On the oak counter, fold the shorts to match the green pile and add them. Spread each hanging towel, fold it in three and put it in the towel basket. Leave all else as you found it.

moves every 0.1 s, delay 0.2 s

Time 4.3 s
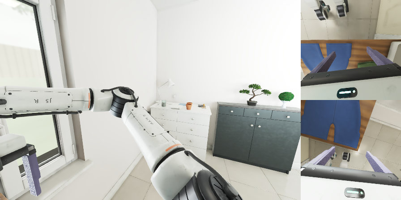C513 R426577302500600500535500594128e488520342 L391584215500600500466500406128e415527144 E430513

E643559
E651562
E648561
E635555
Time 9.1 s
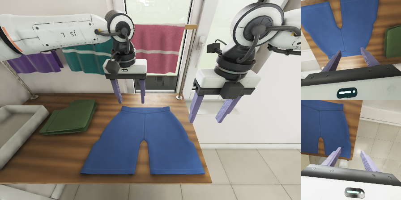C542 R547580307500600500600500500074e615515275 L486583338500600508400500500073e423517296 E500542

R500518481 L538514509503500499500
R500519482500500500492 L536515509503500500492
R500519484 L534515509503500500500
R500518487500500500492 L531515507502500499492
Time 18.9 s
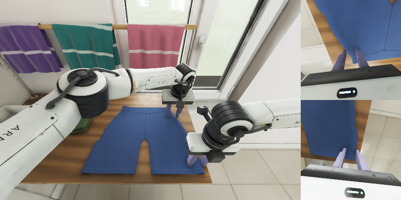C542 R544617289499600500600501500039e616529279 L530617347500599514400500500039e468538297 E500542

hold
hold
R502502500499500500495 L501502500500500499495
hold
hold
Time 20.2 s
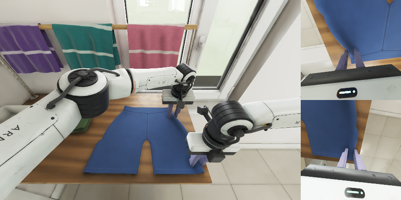C542 R544617289500600500600500500019e616529279 L530617347500599514400500500019e467538297 E500542

hold
R501501500500500500494 L501502500500500500494
hold
hold
hold
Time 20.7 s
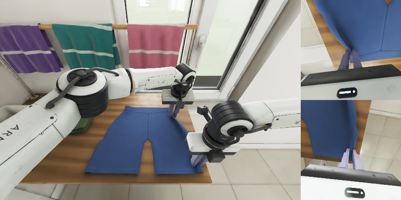C542 R544617289500600500600500500013e616529279 L530617347500599514400500500013e468538297 E500542

R500502500499500499493 L501502500500500499493
R500502500499500500493 L501502500500500500493
R501502500500500500495
R501502500500500500495
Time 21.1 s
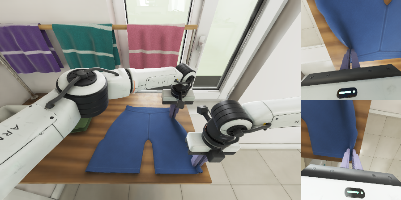C542 R544617289500600500600500500010e616529279 L530617347500599514400500500006e468538297 E500542

R500502500500500500495
L501502501500500499490
hold
hold
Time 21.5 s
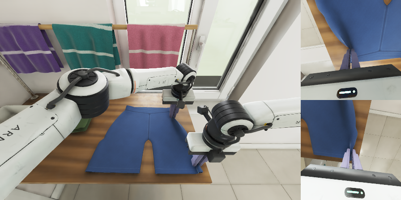C542 R544617289500600501600501500009e616529279 L530616347500599514400500500004e468538297 E500542

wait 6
R500499500 L500500501
R499495500 L499497501
R496489500 L497493501
R494482500 L496490500
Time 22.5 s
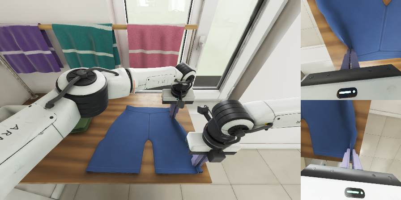C542 R544615289500600500600500500009e616529278 L529615347500599514400500500004e467538297 E500542

R492478500 L495487500
R491476500e492484503 L494484501
R490475500 L494483501
R489475501 L493484500
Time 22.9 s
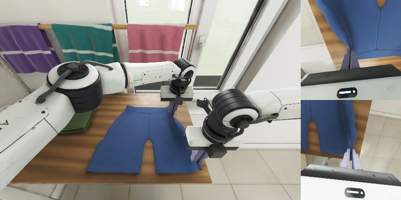C542 R541606289500600501600500500009e614523280 L527610347500599514400500500004e464534298 E500542

R489477501 L493485500
R488480501 L493487500
R487482500 L492488500
R485483501 L490490501
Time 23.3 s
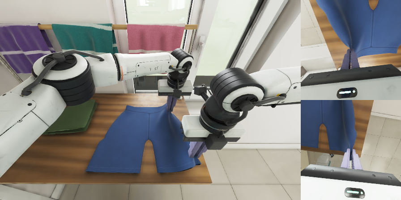C542 R536596290500600500600500500009e610518281 L524603347500599514400500500004e460530299 E500542

R483484501 L488490501
R481485501 L488490501
R479486500e480487508 L487491500
R478487500 L487492500
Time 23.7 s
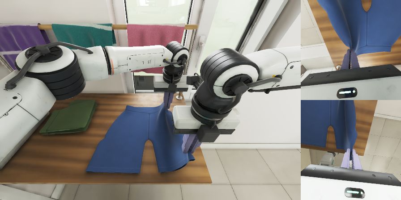C542 R528589290500600500600500500009e603513285 L519599347500599514400500500004e454527299 E500542

R478490501 L486493501
R479492500 L486495501
R479494500 L487496500
R479495500 L487497500
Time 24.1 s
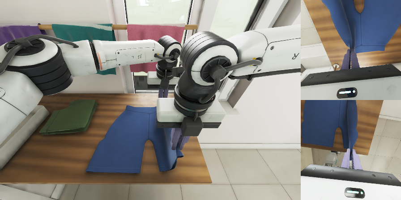C542 R519584290500600500600500499009e593509288 L513596347500599514400500500004e448525300 E500542

R480497501 L486498500
R479497501 L486498500499501499500
R479497500e479495504 L487498501499501498500
R479498500e479495503 L487499501499500498500
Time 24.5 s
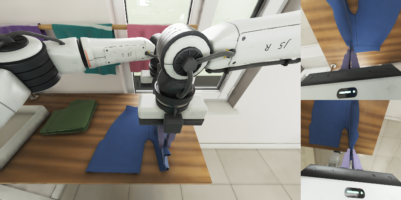C542 R509582290500600500600500500009e584508292 L507594347501599514400501500004e441524300 E500542

R478498501e479497504 L486499500500500498500
R478499501e479498504 L486499500500500498500
R478501500 L485500500499500498500
R477502500 L485502500499500497500
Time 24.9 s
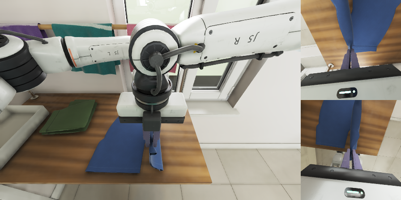C542 R500581291500600500600500499009e574506293 L501594348505599513400505501004e434524300 E500542

R476504501500500501500 L485503501500500496500
R476506501500500502500 L485504501500500496500
R477507500 L485505500499500496500
R477507500500500502500 L485505500499501496500
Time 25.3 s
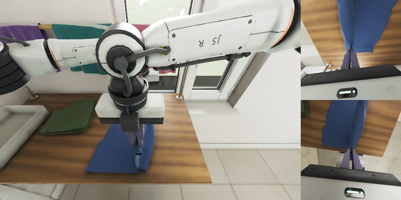C542 R489583291499600500600501500009e564507295 L494595348510599513400510501004e424526299 E500542

R477508501500500502500 L485505501500500496500e481502495
R478509501500500502500 L486506501500500496500
R478510500500500502500 L487506501499500495500
R479511500500500502500 L486507500499500495500
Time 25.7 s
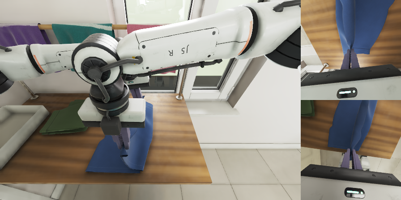C542 R479587291497600500600503499009e555510296 L488597348516598512401516501004e415527296 E500542

R479512501500499502500 L486508500499501495500
R479513501 L487509501499501495500
R480515500501500502500e483507499 L488510501498500495500
R482515500e484505498 L488510500498500496500
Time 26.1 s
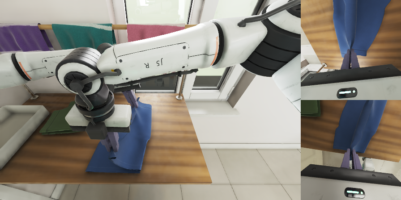C542 R469592291495600499600505500009e547514296 L481601348524597510403524502004e407532294 E500542

R485514501500500502500 L490509500499500497500
R487514501 L492509501500500497500
R490515500 L494509501499500497500
R492515500 L496508500
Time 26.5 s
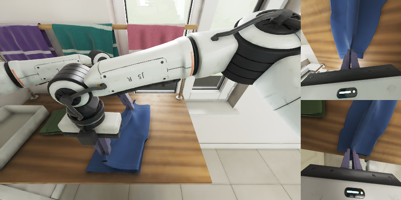C542 R462599291493600500600507500009e541517296 L477605348529595508404529501004e403535291 E500542

R492515501 L497508501500500499500
R493516500 L497509500500500499500
R494516500 L496509500499500498500
R494515500 L497508501
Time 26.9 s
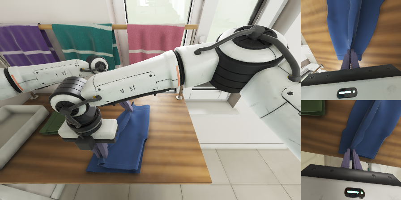C542 R459606292493600500600507500009e537521296 L475609348531595507405531501004e401538290 E500542

R495513501 L498507501
R496511500 L499507500500500499500
R497508500 L499505500
R498505501e499507501 L499502501
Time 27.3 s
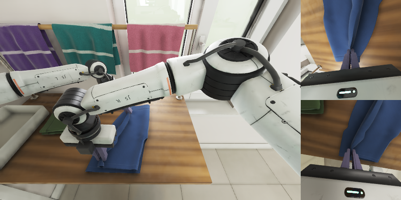C542 R456612292493600500600507500009e534525295 L474613348533594506406533501004e400540290 E500542

Re500506501
R500501500 L500501500
hold
hold
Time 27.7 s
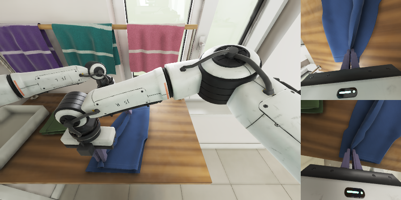C542 R456613292493600500600507500009e534527296 L474613348534594506406534501004e400540290 E500542

R499500499 L498500500500500502500
R497501498500500501500 L497501500500500505500
R496502498500500503500 L496502500500500507500
R496502498500500503510 L495502500500500508510
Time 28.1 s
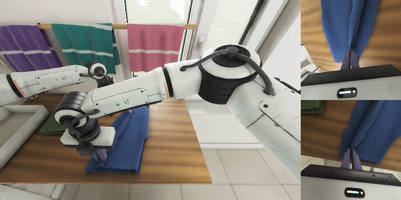C542 R455613291492600500600508500008e533527296 L473613348529596506404529501004e401540290 E500542

R495501498500500503500 L495501500500500507506
R495500498500500503510 L496500501500500505514
R496500500500500503500 L495501500500500504500
R496500501500500503516 L495501500500500504513
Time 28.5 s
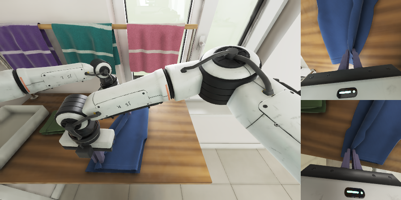C542 R454614291488599500599512500011e534528296 L471614349520598506402520501014e404537292 E500542

R495500500500500503500 L496500500500500503500
R495500500500500504518 L495500500500500503511
R494500500500500504500 L494500499500500504500
R494500500500500504500 L494500500501500504500
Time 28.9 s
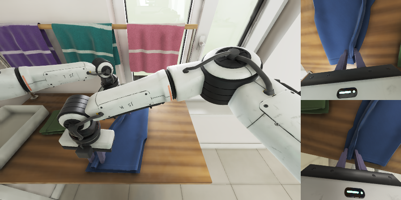C542 R451614291483598500598517500036e536528297 L469614349515599506401515501036e405537293 E500542

R491499500500500505500 L493500500501500504500
R488499500500500507500 L491500500500499504500
R486499500500500508500 L490500501500499504500
R484499501500500508503 L488500501501500505503e499493499
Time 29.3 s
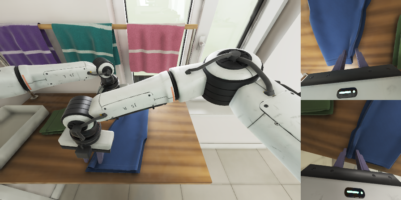C542 R447614291473596500596527500036e537530297 L465614349508599507400508500036e405535293 E500542

R484499500500500508500 L487500500501500505500
R485500500500500508504 L487500500501500504500
R488500500500500507500 L486501500500500503500
R492498500500500504500 L486500499500500502500
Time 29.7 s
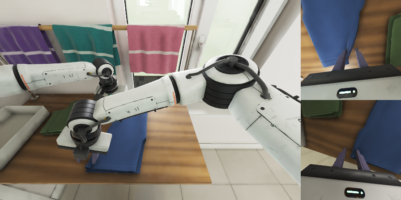C542 R440614291462593500593538500040e538533298 L459615349502600509400502500039e405534292 E500542

R499495500 L485496498500500502500
R504491499500500498500 L483491496499500501503
R510485499500500496503 L482486495498500500500
R513479500500500494500 L481481494497500500500
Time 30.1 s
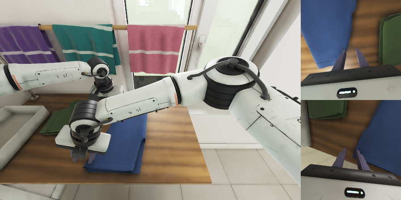C542 R440612291461592500592539500040e538532298 L453613348500600508400500500042e401533290 E500542

R516475500500500493500 L480477494497500500500
R517474499500500492500 L480476493497500500500
R516475499500500492500 L482476494496500500500
R514478499500500493503 L485479495496500500504
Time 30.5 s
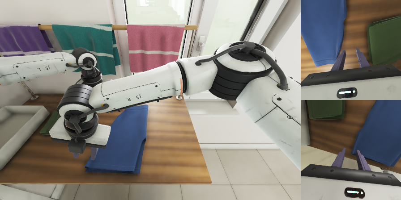C542 R446601291471596500596529500043e540524297 L444603345500600504400500500042e395529286 E500542

R511484500499500494500 L489484496
R507489500499500496500 L493490497
R503495500 L497495499499500501500
R501498500
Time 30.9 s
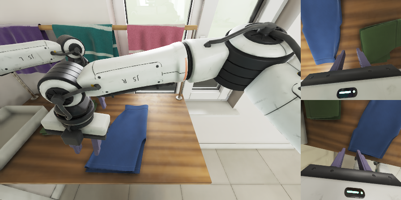C542 R451594290479598500598521500046e540519296 L439596343500600501400500500046e393527283 E500542

hold
hold
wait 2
R502500500 L501500500500499500500
R505499499501500500500 L503500501500497500500
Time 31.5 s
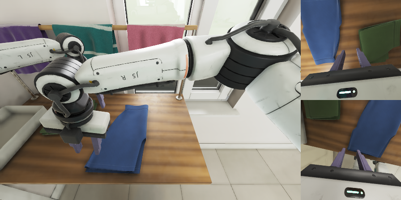C542 R451593290479598500598521500046e540519296 L439596343500600500400500500046e393526284 E500542

R509498499 L506500501500495500500
R513498499500500499500 L509501502500492500500
R517497498500500499500 L512501503500490500500
R520496497501500499500 L514501503499488500503
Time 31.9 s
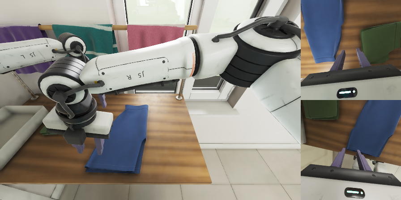C542 R455592290480598501598520500046e543518297 L442596344500600500400500492046e395526285 E500542

R523495497501500499500 L515500503499487500500e512496507
R526495498501500498500 L516501504500485500500
R528494498 L518501504500484500500
R530494497501500498500 L519502504500483500500
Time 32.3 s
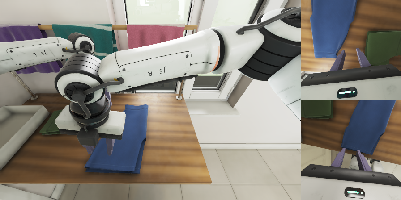C542 R466590289481598502598519500046e552514297 L448596345500600499404499472049e400525288 E500542

R532494497501500498500 L520502505500482500500
R532494498501500498500e527491496 L520501505500482500500
R532494499501500498500 L520501505499482500500
R533494498501500497500 L519501505499482500503
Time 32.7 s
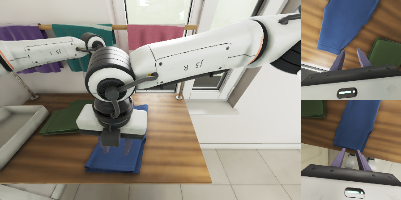C542 R479587288483598504599517500046e565511296 L457596347500600498415499447049e407525292 E500542

R533494499 L518502505500483500500
R532493500501501498500 L517502505500484500500
R530494501501500497500 L516503504500485500500
R529495501501500497500 L515503504500486500500
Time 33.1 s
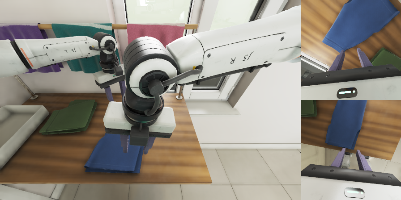C542 R496583288486599507599514500046e578509294 L466597350500600497435498424052e415525296 E500542

R529495502501500497500e524496491 L513504505499486501500
R529494503501500497500e524495489 L513504505499486501500
R530494504501501497500 L513506505499485500500
R532495503501501497500 L512508506499484500500
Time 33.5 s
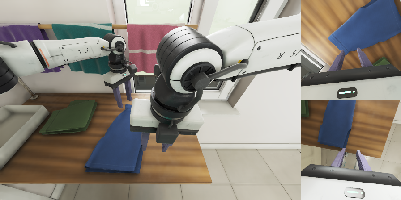C542 R509581289490599508599510500046e589507290 L472599352500600495453496412052e422526298 E500542

R533494504501500496500 L513510507499483501500
R533494504502500496500 L513512506499483501500
R533494504502500496500 L511512506499484501500
R532494504501500496500e523500484 L510512506499485501500
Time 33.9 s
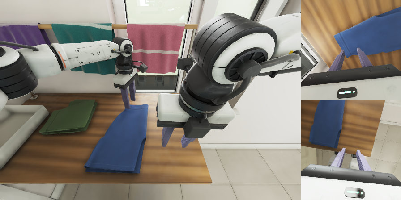C542 R522579290494599510600506500046e601508284 L477603354500600493475493403052e430529300 E500542

R530495504501500496500e522500484 L509513506499487501500
R529495504502501497500e520503484 L507512505500489501500
R526495503e519504483 L505512504500493501500
R523495503501500498500 L504511504500496500500
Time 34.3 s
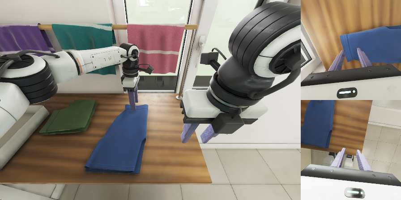C542 R535576292499599513600501500046e611510276 L481609356500600491496491400052e438533301 E500542

R522495504502500498500 L502511503500498500500
R520495505 L500511502
R519496504502500500500 L500510501
R517496504 L500510501
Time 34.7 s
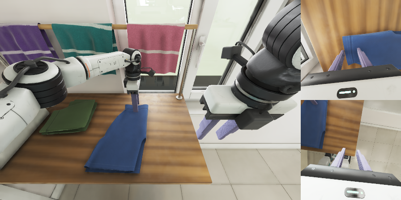C542 R545574294500599515600500500046e619512269 L482613358500600491500491400052e441537301 E500542

R513497504501500499500 L500509501
R508498503501500499500 L500506501
R504499501
hold
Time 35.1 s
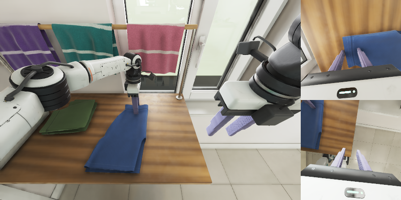C542 R551573295500599517600500500046e623515265 L482617358500600491499491400052e442539302 E500542

R500500501
hold
L500502501500500500494
hold
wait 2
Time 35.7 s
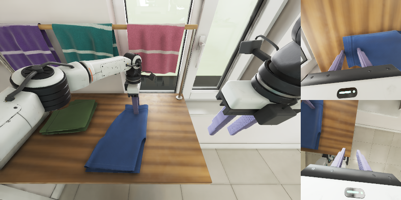C542 R551572295500598517600500500046e623515265 L482617358500600491500491400052e442539302 E500542

hold
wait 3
L500502500500500500493
L500502499
L500501497499500500495
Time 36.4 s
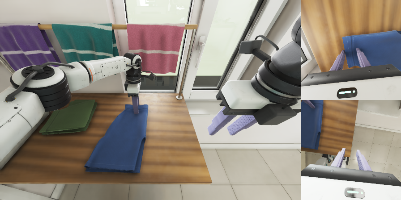C542 R551573295500598517600500500046e623515265 L482617358500600491500491400040e442539302 E500542

L500501497
L500502497499500500494
L500502496
L500502497499500500494
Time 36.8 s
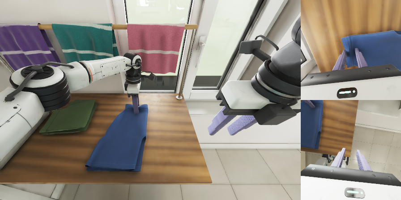C542 R551573295500598517600500500046e623515265 L482617357500599490499490401030e442539302 E500542

L499501497
L499502497499500500493
L500502497
L500502497499500500493
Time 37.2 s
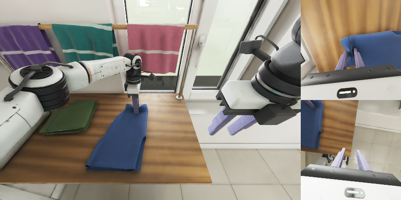C542 R551573295500598517600500500046e623515265 L482617356500599488499488401019e441538302 E500542

L500502496498500500500
L500502496498500500492
L500502496499500500492
L500503496499500500492
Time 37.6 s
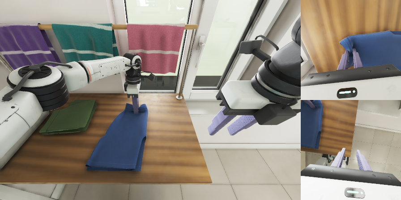C542 R551573295500598517600500500046e623515265 L482616355500599486500486401016e441539302 E500542

L500502496499500500492
L500502495498500500492
hold
L500503498
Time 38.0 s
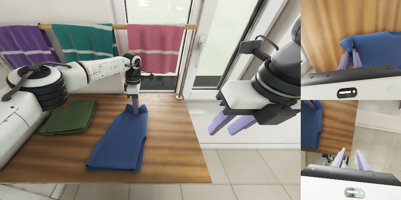C542 R551573295500598517600500500046e623515265 L482616353500599485500485401015e440539302 E500542

hold
hold
L500497497
L499492495501500501500
L499484494503500500500e484482499
